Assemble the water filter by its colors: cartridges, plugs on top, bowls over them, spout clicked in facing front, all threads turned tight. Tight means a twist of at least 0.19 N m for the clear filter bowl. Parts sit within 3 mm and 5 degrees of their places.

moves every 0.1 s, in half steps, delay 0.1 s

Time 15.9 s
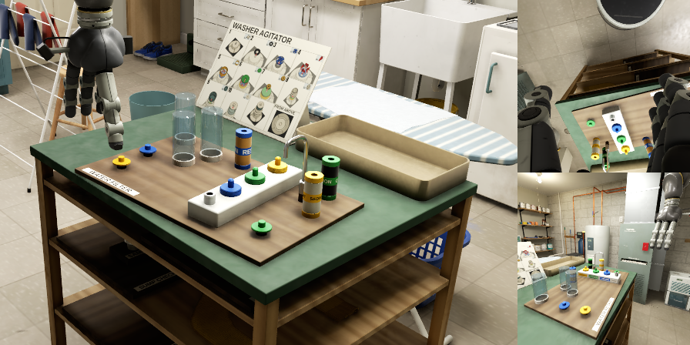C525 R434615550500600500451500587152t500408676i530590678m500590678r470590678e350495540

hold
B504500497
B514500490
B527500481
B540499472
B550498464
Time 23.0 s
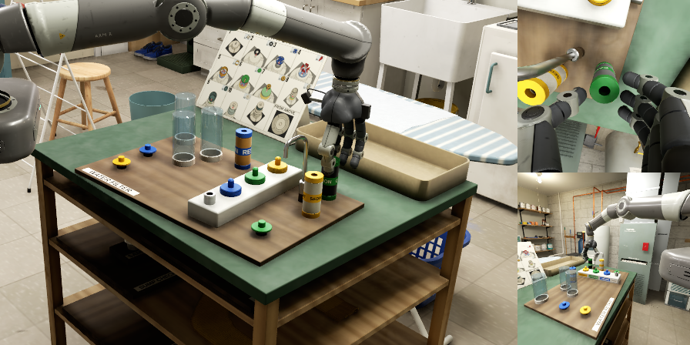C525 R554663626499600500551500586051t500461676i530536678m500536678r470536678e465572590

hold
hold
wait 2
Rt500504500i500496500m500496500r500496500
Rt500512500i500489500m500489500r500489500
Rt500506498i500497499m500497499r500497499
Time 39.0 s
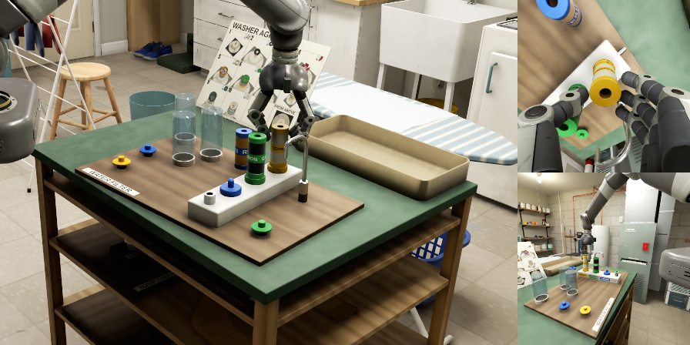C525 R520650637501600501599499512048t500464676i530535679m500535678r470533678e443532598

R500498500i500500499
R500488500
R500474500t500499500i500501500m500501500r500501500
R500452500r500501500
R498434502i500501500
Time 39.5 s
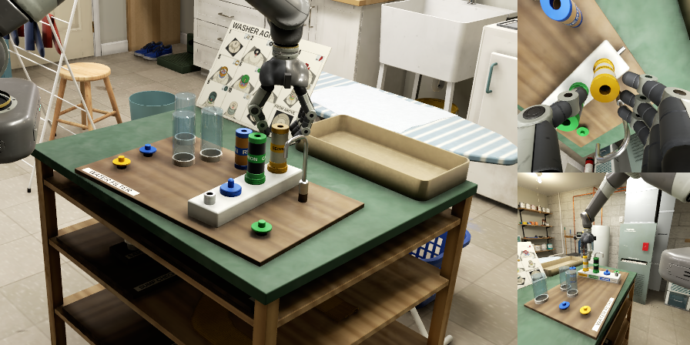C525 R520644637501600501599499512051t500462676i530536678m500536678r470536678e441529597

R493434507
R484448514
R470470532
R454492550
R442512566
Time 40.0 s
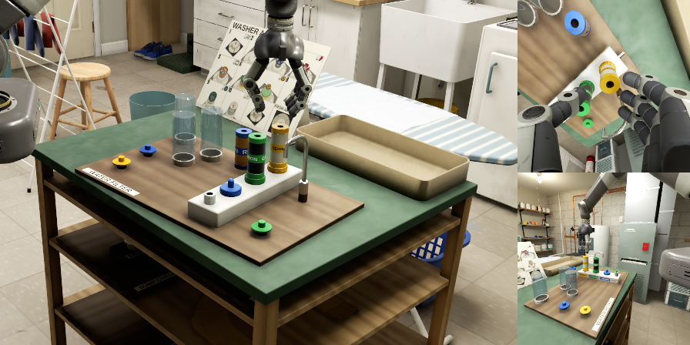C525 R515633643501600501599499512051t500462676i530536678m500536678r470536678e436524597

R435526575498500502500
R437540571
R445550560
R465556539
R482558518
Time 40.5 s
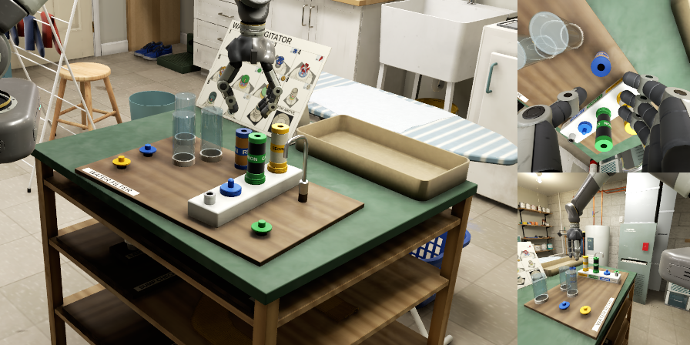C525 R499643660500600500599500512051t500462676i530536678m500536678r470536678e431525607

R495544507
R498528502
hold
R500502498
R500500498
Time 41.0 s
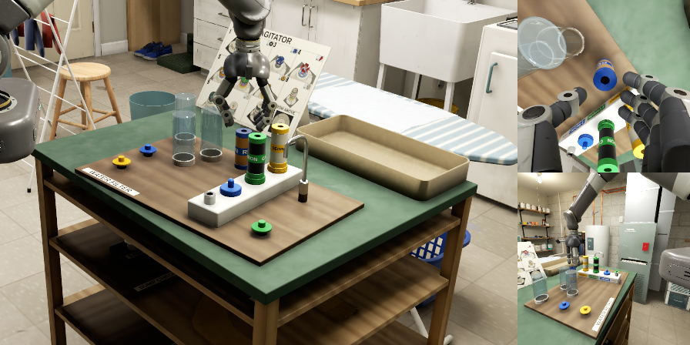C525 R498651662500600500599500512051t500462676i530536678m500536678r470536678e433530610

hold
R500500500
R502506500
R502516500498500500500
R502530500
R500542502
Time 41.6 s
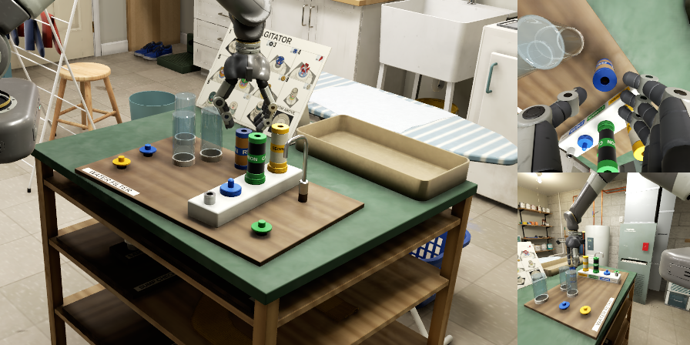C525 R498653662500600500599500512051t500462676i530536678m500536678r470536678e433531610

R500542502
R500534500
R500522500
R498514498
R500506498
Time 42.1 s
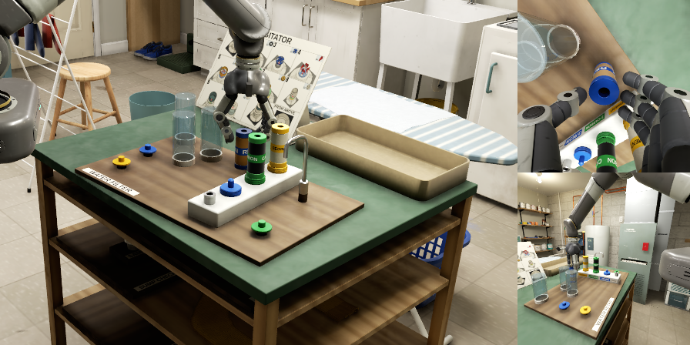C525 R498663662500600499599500512051t500462676i530536678m500536678r470536678e436536613

R500502500
R500500500
hold
Rt500505500i500496500m500495500r500496500
Rt500512500i500488500m500488500r500488500
Rt500507498i500497499m500496499r500497499
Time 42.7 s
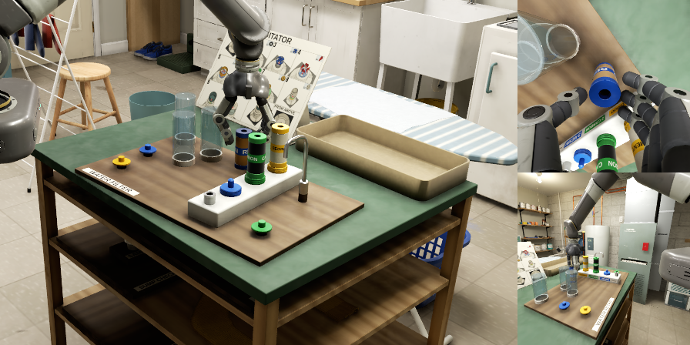C525 R498664662500600500599500512047t500463676i530534678m500534678r470534678e436536613

Rt500503500i500498500m500497500r500498500
Rt500502500i500499500m500499500r500499500
Rt500511497i500493499m500493499r500493499
Rt500503500i500498500m500497500r500498500
Rt500500501m500499500
Rt500506499i500497500m500496499r500498500
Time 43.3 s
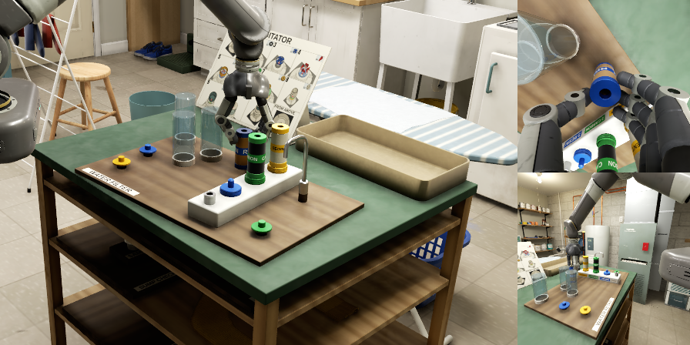C525 R498664662500600500599500512030t500473675i530527678m500527678r470526677e436536613

Rt500514495i500493498m500492497r500494498
R500498500t500517494i500491498m500490497r500492498
R500488500t500513495m500491498
R500474498t500512496i500491498m500490498r500496500
R499450496t500510497r500499500
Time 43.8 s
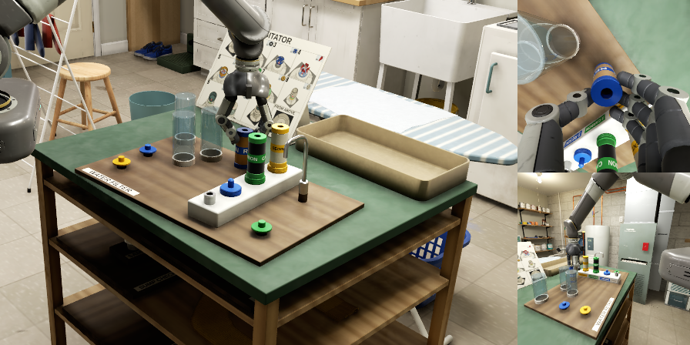C525 R498662662500600500599500512026t500477674i530527678m500526678r470520676e435534612

R498430488t500508498i500492498m500491498r500501501
R498414472500502500500i500493498
R496410452t500507498i500494498m500493498
R494414436502504502500t500506499i500495499m500495499r500502501
R492422424502506502500t500504499i500496499m500496499r500503501
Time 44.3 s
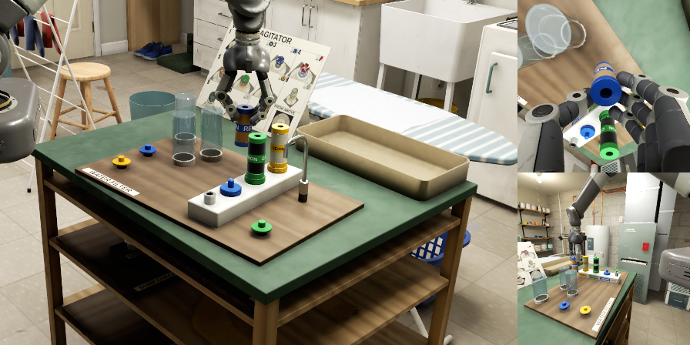C525 R498641655501600500599499511027t500476675i530526678m500526678r470520677e428520602

R493430416500506502500t500503499i500497499r500504500
R492438410500506502500t500502499m500497499r500503500
R492444406500506502500t500501499i500498499r500503500
R491450404500506502500i500497499
R491460400500506500500t500505498i500496499m500496499r500499500
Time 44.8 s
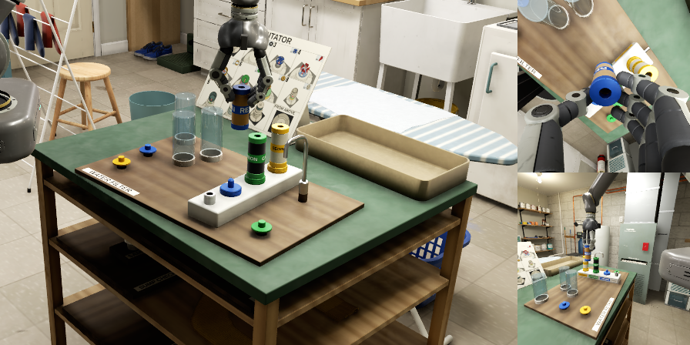C525 R496624631500600502600500505029t500474675i530526678m500526678r470524677e418506586

R491476400500506500500t500509498i500495499m500494499r500497500
R493500412500506502500t500513496i500493498m500492498r500495499
R494526426
R495556444498504502500t500510497i500492498
R497574460t500507498i500494498m500494498r500500501
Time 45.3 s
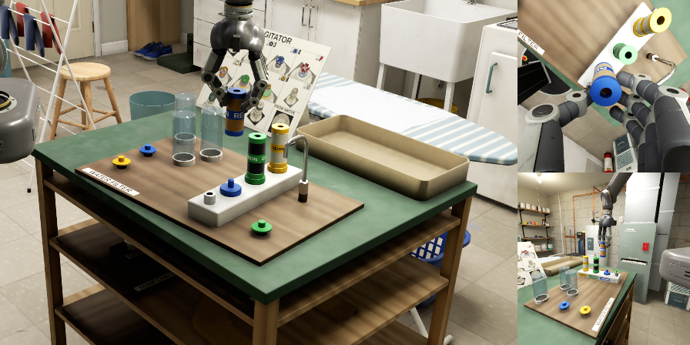C525 R493622609500600503600500500026t500476675i530526678m500525678r470521677e414501578

R497574476500502500500t500504499i500495499m500495499r500502501
R499562490t500503499i500496499m500496499r500503501
R499544496t500502499i500497499
R500530498t500501499m500497499r500503500
Rt500501500
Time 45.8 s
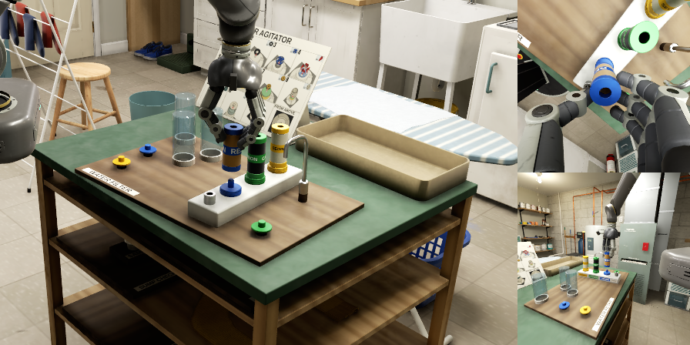C525 R493641603499600503600501499028t500474676i530526678m500525678r470523677e423506580

R500502500t500503499r500501500
Rt500506499i500496499m500496499r500499500
Rt500510497i500495499m500495499r500497499
R500500500i500494499m500494499
R500506498t500508498r500498500
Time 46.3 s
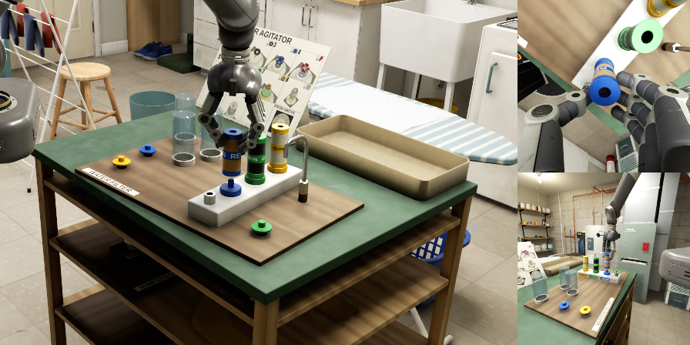C525 R493642603500600503600500499027t500475676i530526678m500525678r470523677e423506580

R500512498t500505499i500495499m500495499r500500501
R500522498t500503499i500496499m500496499r500501501
R500530500t500502499i500497499m500497499r500502500
R500528500r500502500
R500522500t500502499i500498499m500498499
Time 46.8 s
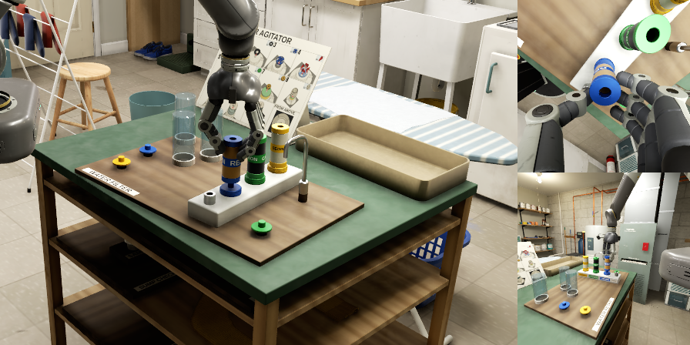C525 R493646602500600503600500499028t500474676i530526678m500525678r470523677e426508581

R500514500500500500500t500502500
R500508500
Rt500505499i500496499m500497499
Rr500499500
Ri500497499
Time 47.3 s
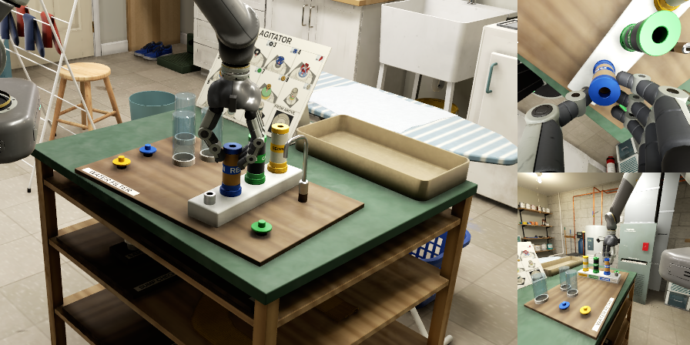C525 R493650603499600503600501499028t500474676i530526678m500525678r470524678e428510581

Rt500503499r500500501
Rt500502499i500498500m500498500r500501500
Rt500501500i500499500m500499500
Rt500499500i500501500m500501500
Rt500498500i500502500m500502500r500502500
Rt500497500i500504500m500504500r500504500
Rt500496500i500505500m500505500r500505500
Rt500490500i500508500m500508500r500509500
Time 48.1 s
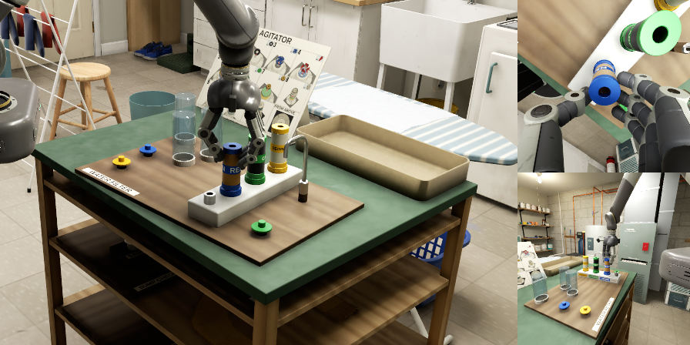C525 R493650602499600503600501499033t500471676i530529678m500528678r470527678e428510581

Ri500505500m500507500
hold
Ri500501500
Rr500501501
R500490500
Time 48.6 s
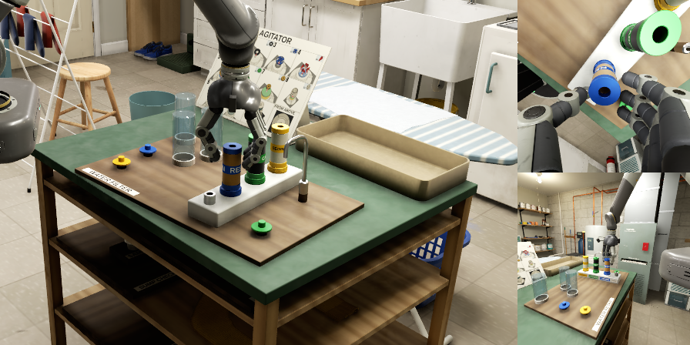C525 R493650602499600503600501499050t500462676i530535678m500535678r470534678e428510581

R500478500t500499500i500502500m500501500r500502500
R500456500
R498440500
R494438503
R487446508
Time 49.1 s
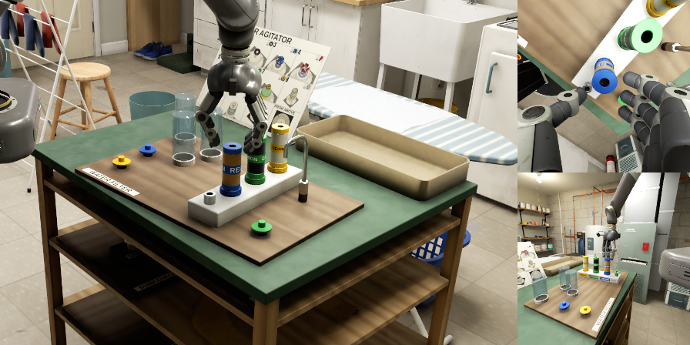C525 R493640603500600503600500499051t500462676i530537678m500536678r470536678e423506580

R474466520
R458488530
R439510542
R426526550498500500500
R422536553
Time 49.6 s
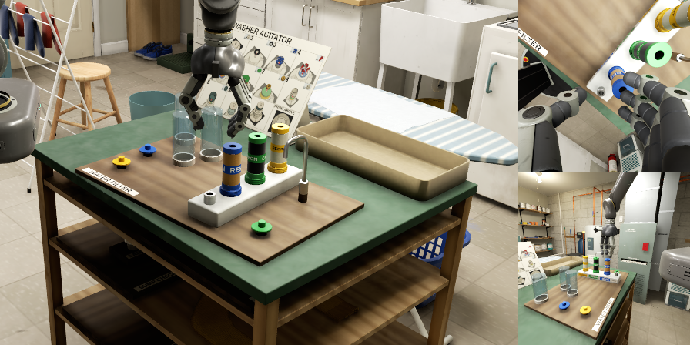C525 R479636612500600502600500499051t500462676i530537678m500536678r470537678e412501581

R422538555
R420538555
R418536555
R418536555
R420538553498500500500
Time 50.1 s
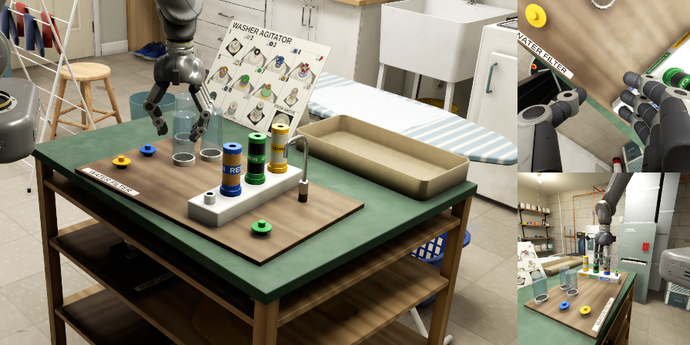C525 R457647627500600502600500499051t500462676i530537678m500536678r470537678e408501588

R420540553
R420540555
R420540553
R422540553
R426544550500500500500
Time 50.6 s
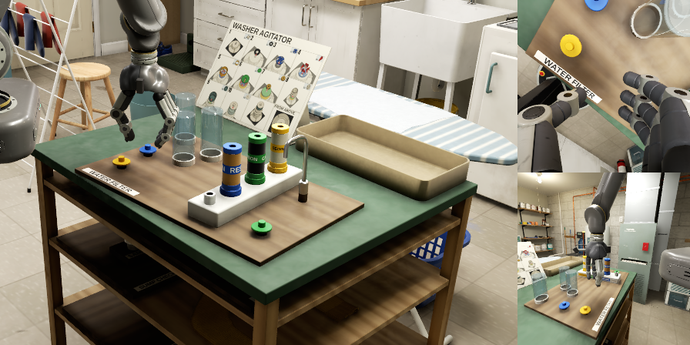C525 R438657640500600500600500499051t500462676i530537678m500536678r470537678e404504598

R432544547
R445540540
R457536528
R474528516
R489518508
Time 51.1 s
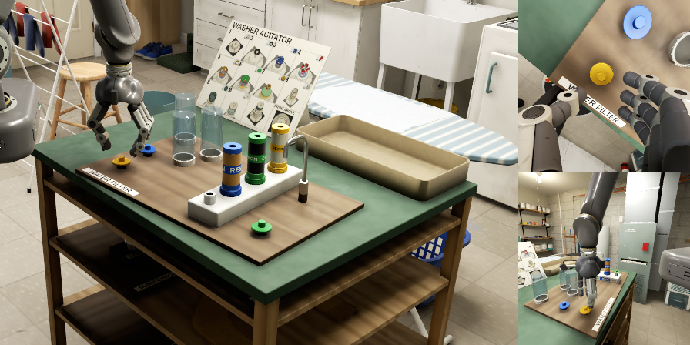C525 R422668651500600500600500499051t500462676i530537678m500536678r470537678e400510611

R498510502
R500502500500500500500
hold
hold
R502506502
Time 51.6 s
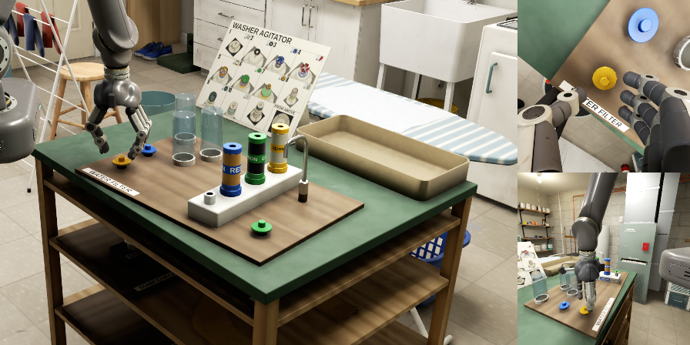C525 R421670652500600500600500499051t500462676i530537678m500536678r470537678e400512614

R502514502
R500524500
R500532500
R500532500
R500528500
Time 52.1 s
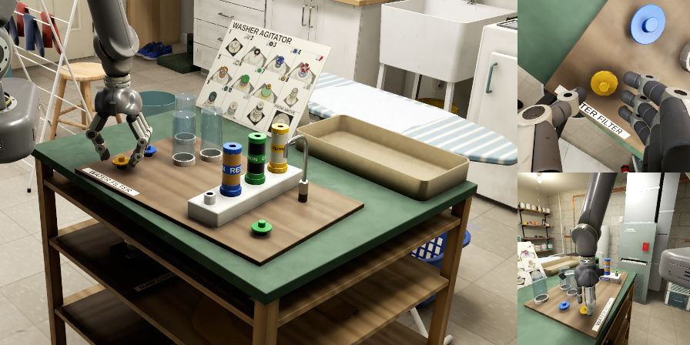C525 R422676652500600500600500499051t500462676i530537678m500536678r470537678e402515617

R500520500
R500510500
R500504500
hold
hold
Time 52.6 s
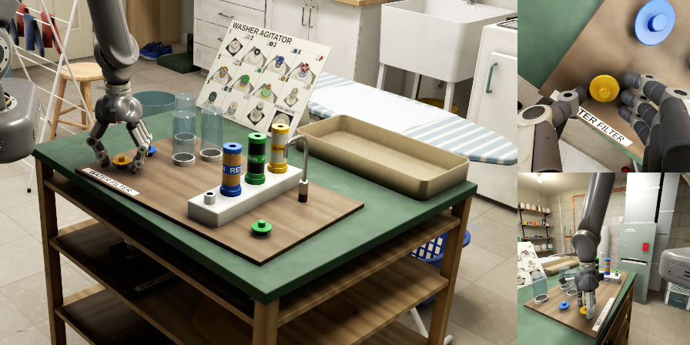C525 R422679652500600500600500499051t500462676i530537678m500536678r470537678e403518620

hold
Rt500506500i500495500m500495500r500495500
hold
Ri500495500m500495500
Rt500506500i500495500m500495500r500496500
Ri500495500m500495500r500496500
Rr500496500
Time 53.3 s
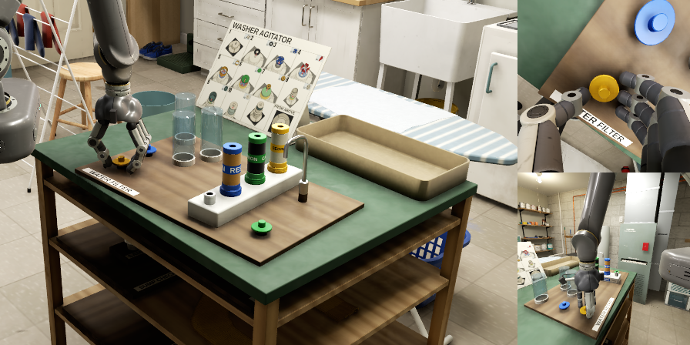C525 R422679652500600500600500499037t500469676i530529678m500530678r470530678e403518620

Rt500506498m500497499r500499500
Rt500510497i500497499m500495498r500498499
R500494500t500508497i500498499m500496498
R500482500t500508498i500496499m500493499r500497500
R504462499t500508498m500492499
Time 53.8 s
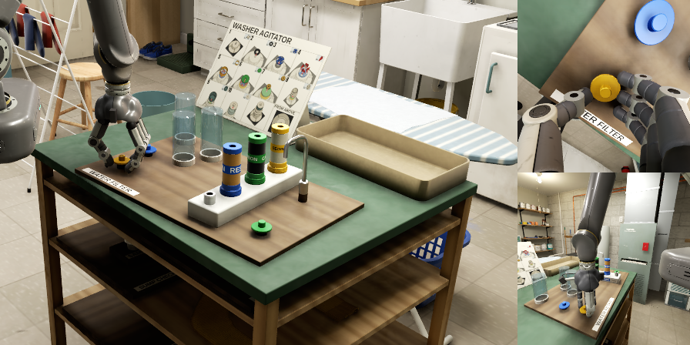C525 R421678652500600500600500499035t500472675i530528678m500530678r470527677e403517619

R508438499500502500500i500495499r500498500
R520420495500504500500m500492498
R537412493500508500500t500506499i500496499m500494498
R561416490500512500500
R579428490498514500500t500505498i500497499r500501500
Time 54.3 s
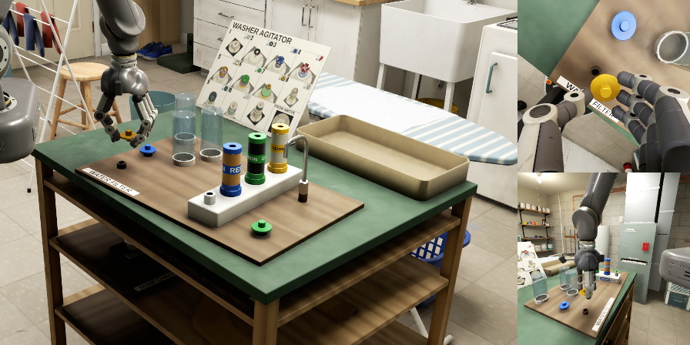C525 R428659651501600501600499494034t500472676i530528678m500529678r470525677e399508608

R591440488498518502500t500505499m500495499
R597452487500520502500t500504499i500498499r500502500
R603460486500520500500t500503500i500498500
R605468486500520500500t500503499
R605474486500520500500t500504499
